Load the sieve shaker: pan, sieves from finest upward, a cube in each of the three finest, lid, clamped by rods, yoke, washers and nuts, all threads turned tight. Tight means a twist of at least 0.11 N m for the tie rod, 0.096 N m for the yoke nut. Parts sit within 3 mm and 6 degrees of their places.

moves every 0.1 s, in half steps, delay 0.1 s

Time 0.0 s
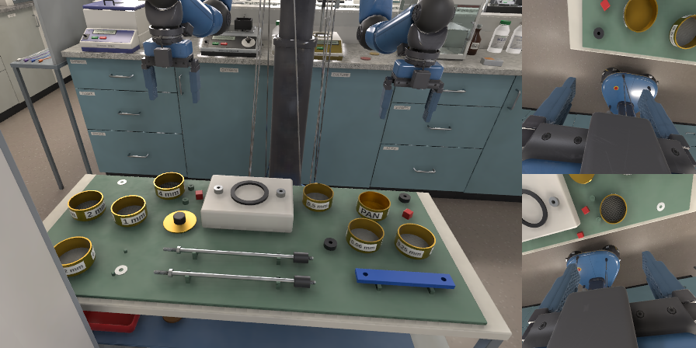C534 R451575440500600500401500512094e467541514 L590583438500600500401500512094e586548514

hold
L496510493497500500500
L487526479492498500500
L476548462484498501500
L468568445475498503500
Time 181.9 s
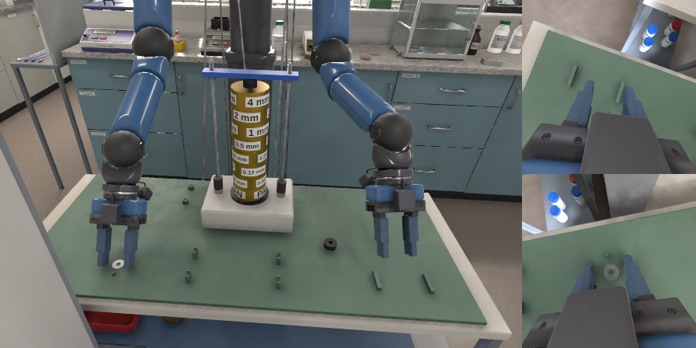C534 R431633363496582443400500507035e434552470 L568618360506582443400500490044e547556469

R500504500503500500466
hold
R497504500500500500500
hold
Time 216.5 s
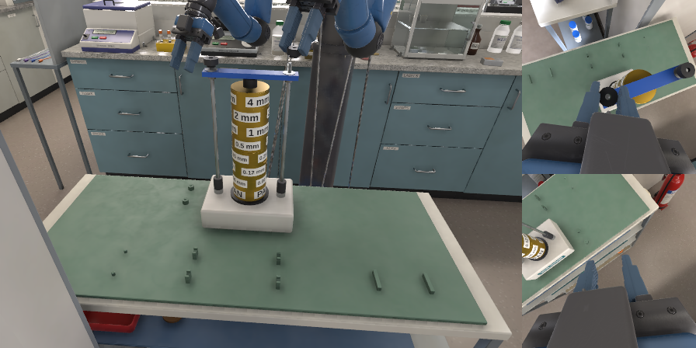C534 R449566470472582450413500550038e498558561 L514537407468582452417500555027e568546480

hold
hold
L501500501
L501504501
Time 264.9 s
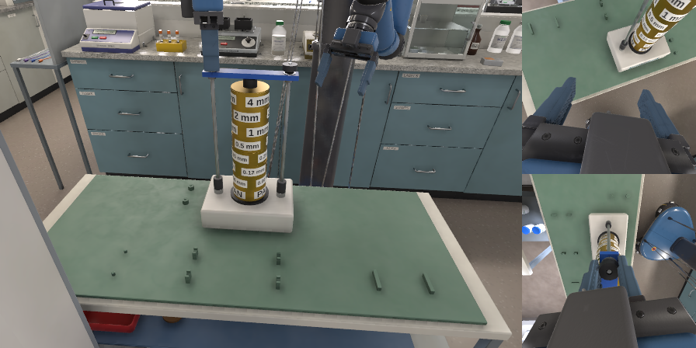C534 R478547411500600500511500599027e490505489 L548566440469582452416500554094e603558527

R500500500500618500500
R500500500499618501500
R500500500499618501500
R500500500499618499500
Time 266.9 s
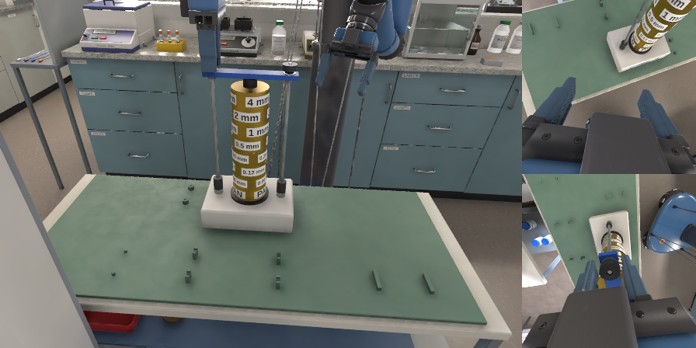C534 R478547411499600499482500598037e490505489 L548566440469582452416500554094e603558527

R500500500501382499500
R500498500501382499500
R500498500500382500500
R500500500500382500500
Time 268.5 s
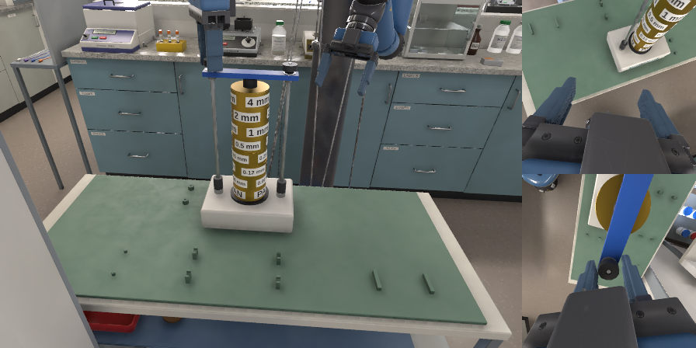C534 R478547411500600500559500419037e490505489 L548566440469582452416500554094e603558527

R499500501500390500463
R500498500500430500500
hold
hold
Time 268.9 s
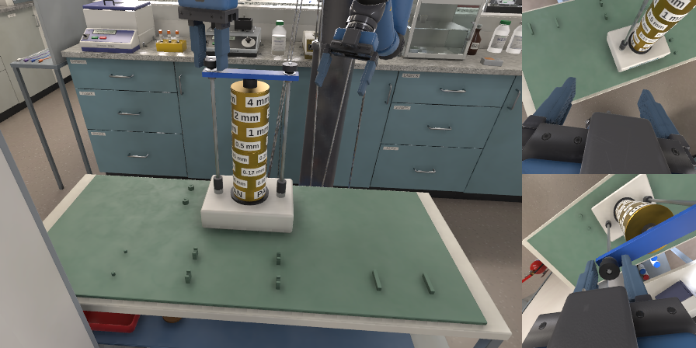C534 R478547411500600500592500461031e490505489 L548566440469582452416500554094e603558527

R500500500500500500500
hold
hold
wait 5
R500502500500550500500
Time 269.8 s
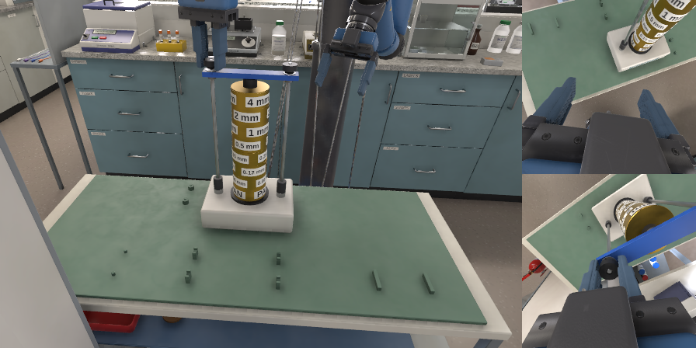C534 R478547411500600500592500461028e490505489 L548566440469582452416500554094e603558527

R500502500500600500500
R500502500500618500500
R501502499500618500500
R501502499500618500500
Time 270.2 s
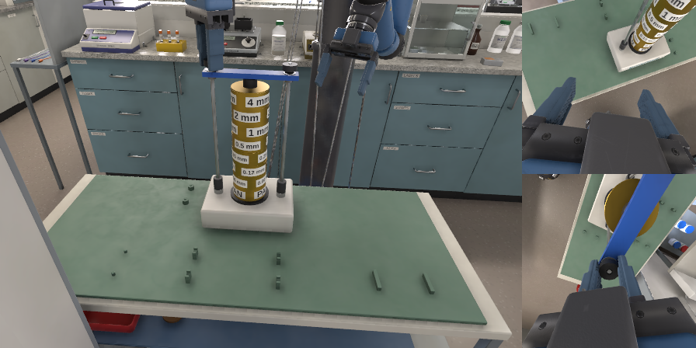C534 R478547411500600500534500406028e490504489 L548566440469582452416500554094e603558527

R500502500500618500500
R500502500499620499500
R501502499499620499500
R501502499500618500500
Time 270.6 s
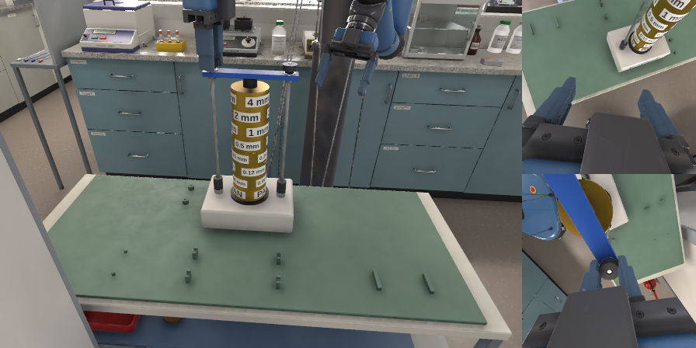C534 R478547411500600500447500415028e490504489 L548566440469582452416500554094e603558527

R501502499500618500500
R500502500499618501500
R500502500499618501500
R501502499500620500500
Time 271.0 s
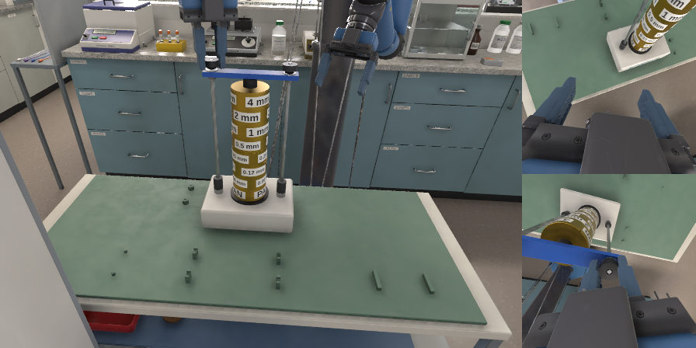C534 R478547411500600500401500488028e490505489 L548566440469582452416500554094e603558527

R501502499500620500500
R500502500497618500500
R500502500499618501500
R501502499500618500500
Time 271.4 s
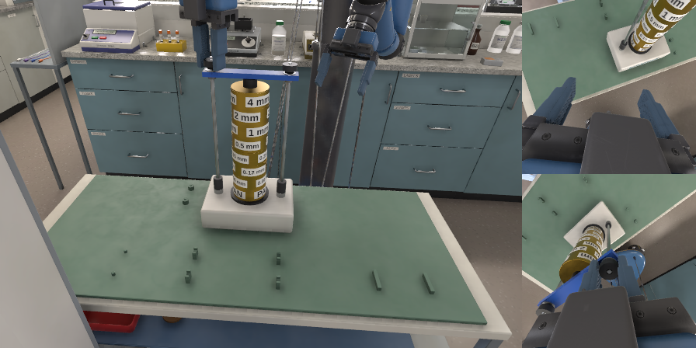C534 R478547411499600500429500570028e490505489 L548566440469582452416500554094e603558527

R501502499499618499500
R500502500499618499500
R500502500499620499500
R501502499499620499500
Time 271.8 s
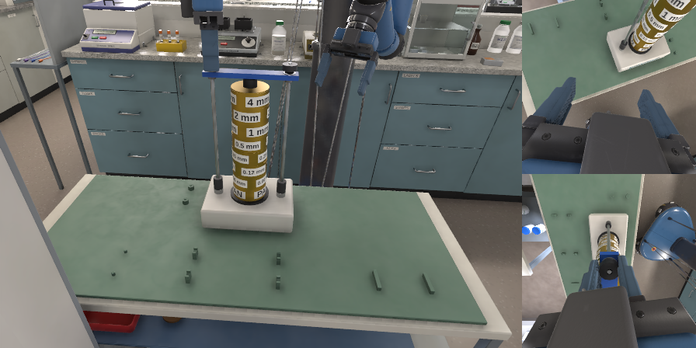C534 R478547411500600500511500599028e490505489 L548566440469582452416500554094e603558527

R501502499500618500500
R501502499499618501500
R500502500497618500500
R500502500497620500500
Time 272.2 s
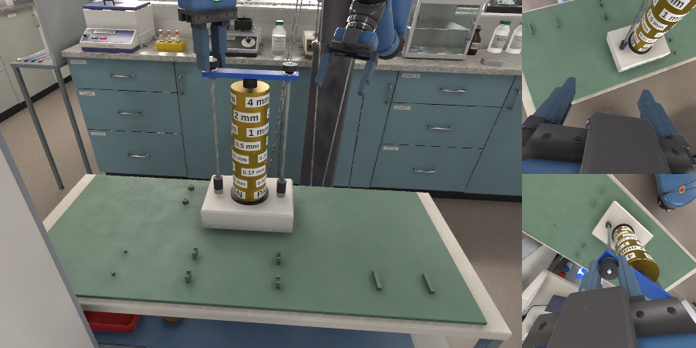C534 R478547411500600500584500554028e490505489 L548566440469582452416500554094e603558527

R500502500500612500510
R500502500500568500500
R500502500500524500500
hold
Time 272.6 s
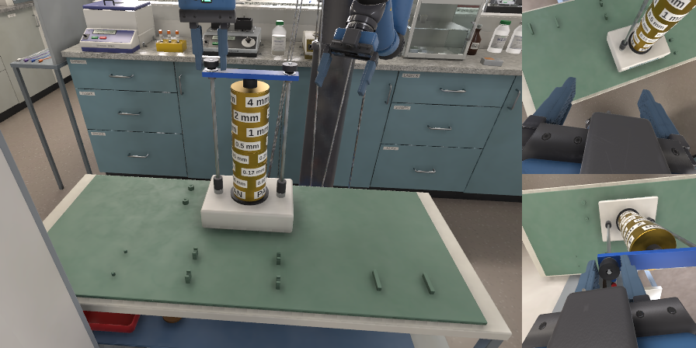C534 R478547411500600500600500503038e490505489 L548566440469582452416500554094e603558527

R500498500500492500500
R500498500499448501500
R500498500499404501500
R500498500500386500500
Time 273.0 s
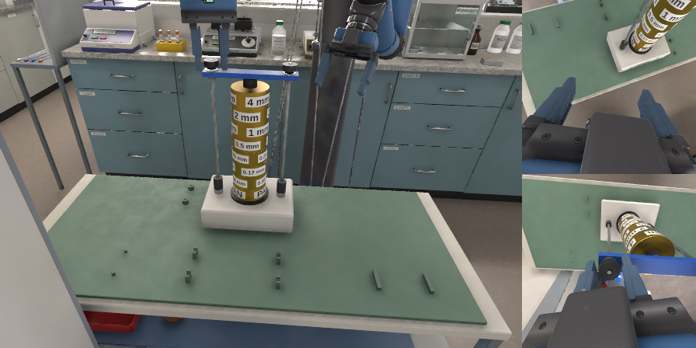C534 R478547411500600499592501539038e490505489 L548566440469582452416500554094e603558527

R500498500501382501500
R500498500501382501500
R501500501500382500500
R500500500500382500500
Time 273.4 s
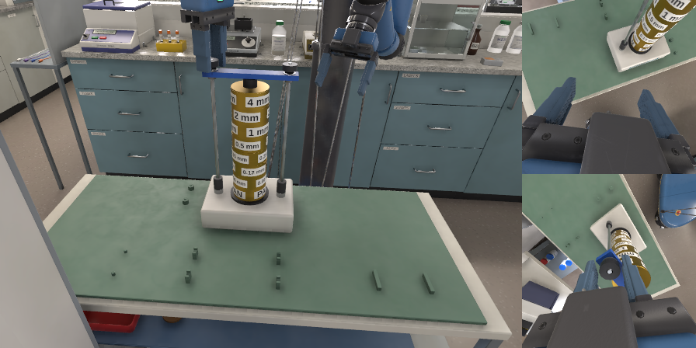C534 R478547411500600499527501596038e490505489 L548566440469582452416500554094e603558527

R500500500501382501500
R500498500501380501500
R501498501500380500500
R501498501501382499500
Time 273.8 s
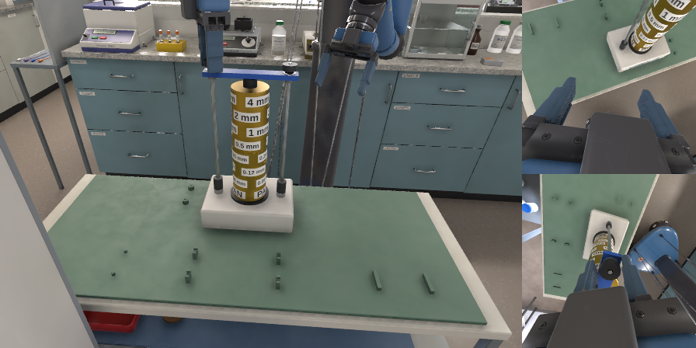C534 R478547411499600499441500581038e490505489 L548566440469582452416500554094e603558527

R499500501501382501500
R500500500500382500500
R500500500500382500500
R500498500501382501500
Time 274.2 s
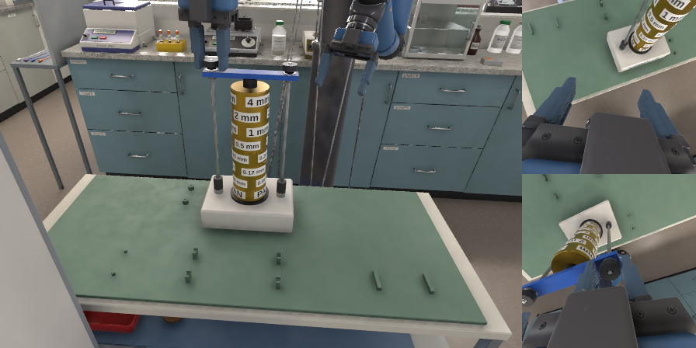C534 R478547411500600499400500505038e490505489 L548566440469582452416500554094e603558527

R500498500501382501500
R500498500500380500500
R499500501500380500500
R500500503500382500500
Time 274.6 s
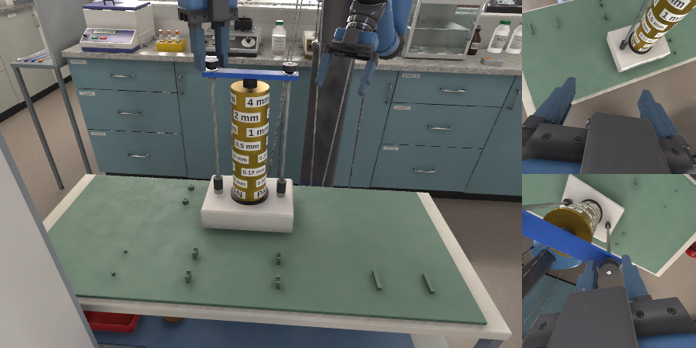C534 R478547411500600500435500424038e490505489 L548566440469582452416500554094e603558527

R501500501500382500500
R500500500501382501500
R500498500501382501500
R500498500500382500500
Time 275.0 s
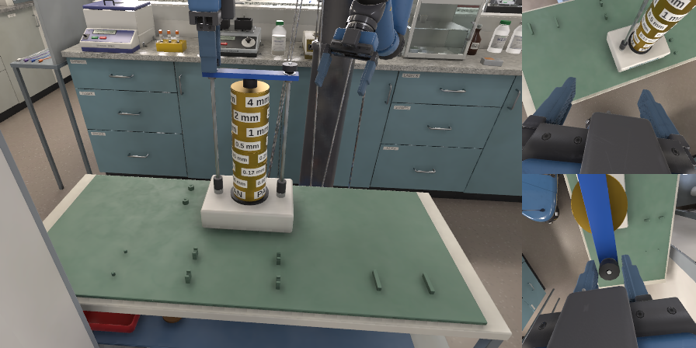C534 R478547411500600500518500402038e490504489 L548566440469582452416500554094e603558527

R500500500500380500500
R500500500500380500500
R501498501500390500463
R501498501500432500500
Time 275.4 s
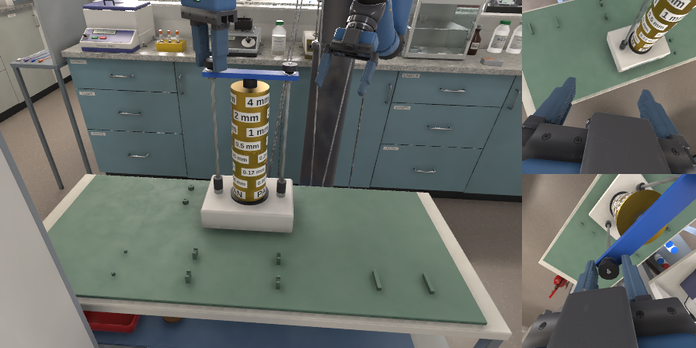C534 R478547411500600500587500451038e490505489 L548566440469582452416500554094e603558527

R500500500500476500500
hold
hold
hold
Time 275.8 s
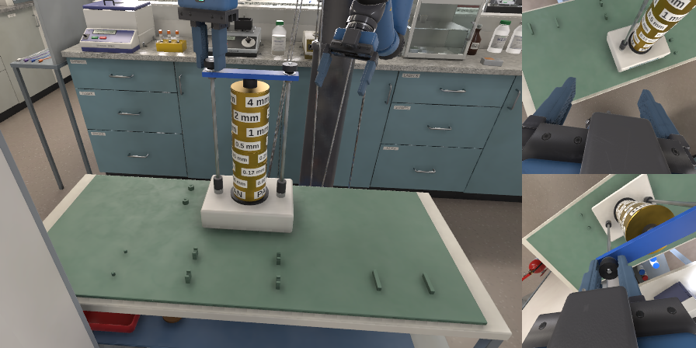C534 R478547411500600500592500461027e490504489 L548566440469582452416500554094e603558527

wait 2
R501500501500550500500
R501500501500600500500
R501500501500616500500
R500500500500618500500
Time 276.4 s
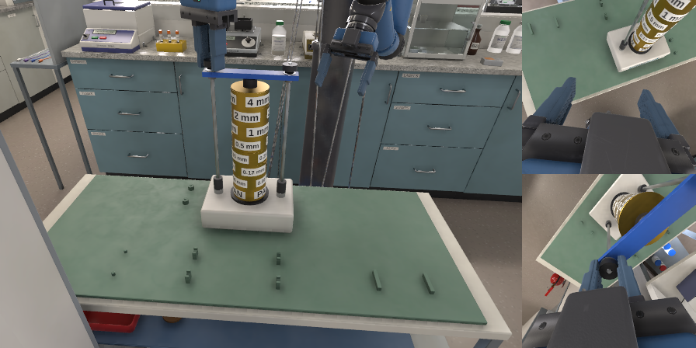C534 R478547411500600500563500423027e490505489 L548566440469582452416500554094e603558527

R501500499500620500500
R501500499500618500500
R501500499497618500500
R501500499497620500500
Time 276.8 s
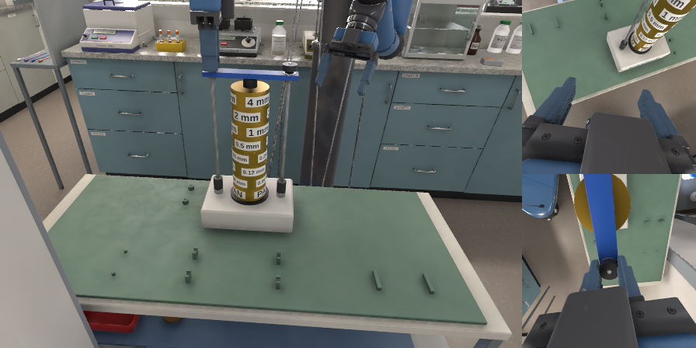C534 R478547411500600500479500402026e490505489 L548566440469582452416500554094e603558527

R501500499500618500500
R501500499499618499500
R501500499497618500500
R501500499499618501500
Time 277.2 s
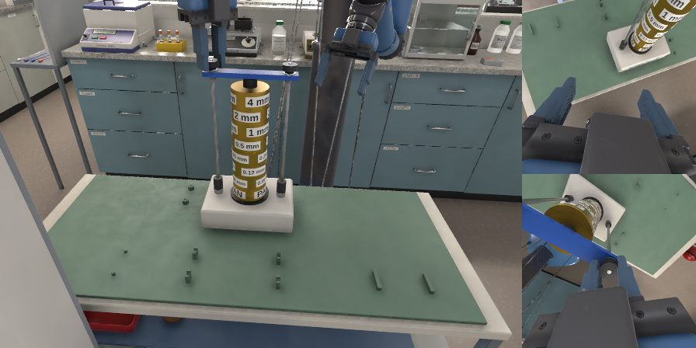C534 R478547412500600500410500456026e490504489 L548566440469582452416500554094e603558527

R501500499499618501500
R501500499499620501500
R501500499499620501500
R500500500499618501500
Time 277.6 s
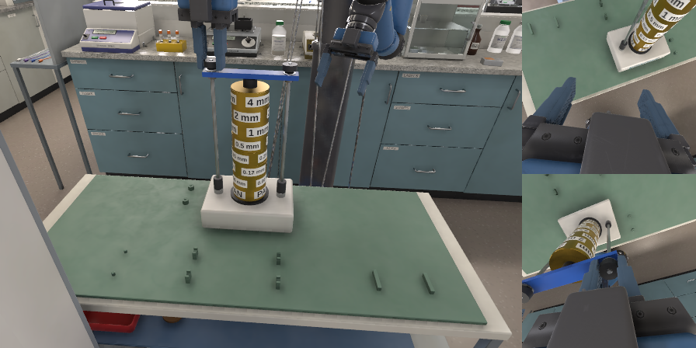C534 R478547411500600500410500543026e490504489 L548566440469582452416500554094e603558527

R500500500499618501500
R500500500499618501500
R500500500499618501500
R500500500500620500500
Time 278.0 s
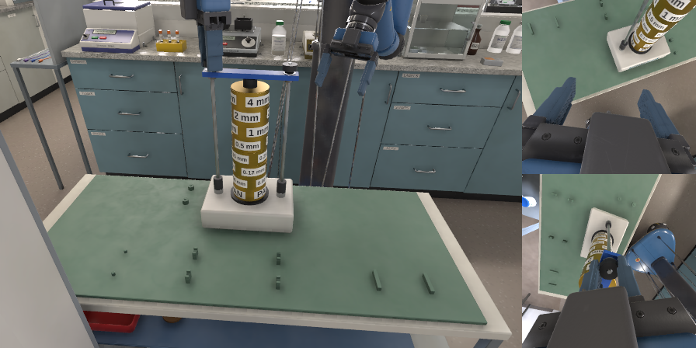C534 R478547411500600500477500597026e490505489 L548566440469582452416500554094e603558527

R500500500500620500500
R500500500500618500500
R500500500500618500500
R500500500500618500500
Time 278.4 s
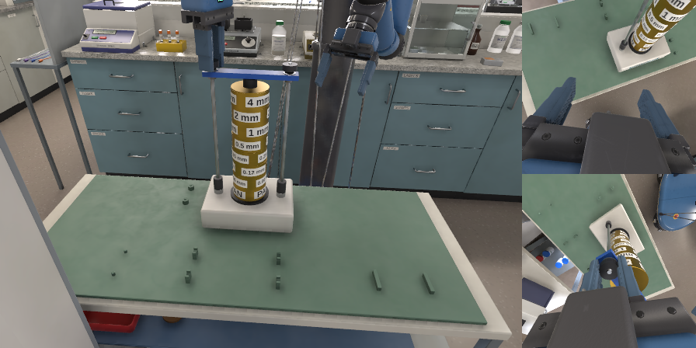C534 R478547411500600500562500579026e490505489 L548566440469582452416500554094e603558527

R500500500500620500500
R500500500500612500511
R500500500499568501500
R500500500500524500500
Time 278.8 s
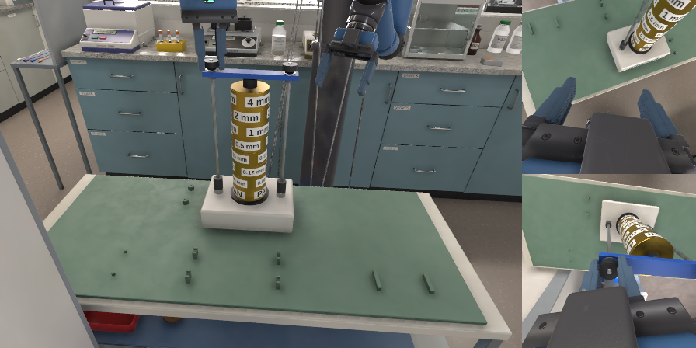C534 R478547411500600500600500507026e490505489 L548566440469582452416500554094e603558527

R500500500500504500500
hold
hold
R501498501500490500500
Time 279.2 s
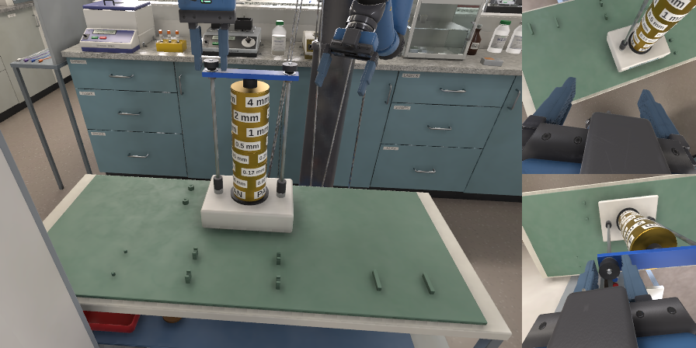C534 R478547411500600500600500503037e490505489 L548566440469582452416500554094e603558527

R501498501500450500500
R500498500500406500500
R500500500500386500500
R500500500500382500500
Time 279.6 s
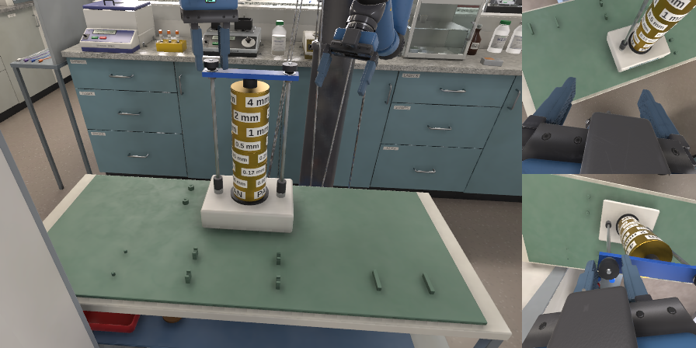C534 R478547411500600500587500549037e490505489 L548566440469582452416500554094e603558527

R500500500500380500500
R500498500500382500500
R500498500500382500500
R500498500500382500500
